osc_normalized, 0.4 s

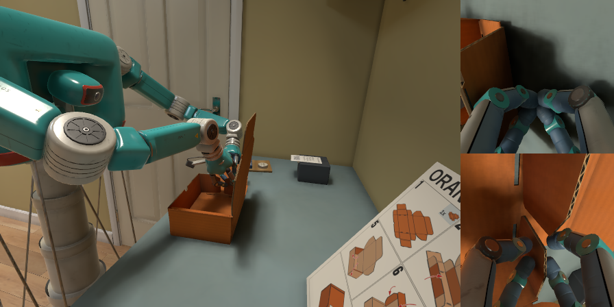R 484 154 59, 27 47 -84, 59 61 53, 17, tips 0 -16 123, 21 0 123, 0 14 124, -12 0 123. L 459 287 17, 3 -74 -67, -66 49 -57, 2, tips 0 9 120, 7 0 119, 0 -7 119, -6 0 119. Base. Camera 605 -529 373, -16 94 -30, 98 18 2

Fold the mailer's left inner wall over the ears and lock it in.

[-0.012, -0.002, -0.008, 0.000, 0.000, 0.000, 0.86, 0.000, 0.029, 0.000, 0.000, 0.000, 0.000, 0.000, 0.008, 0.006, -0.017, 0.000, 0.003, -0.009, -0.183, 0.046, -0.018, -0.001, 0.000, 0.84, 0.000, 0.073, 0.047, 0.118, 0.000, 0.072, 0.000, -0.122, 0.075, -0.117, 0.000, 0.074, 0.000, 0.000, 0.000]
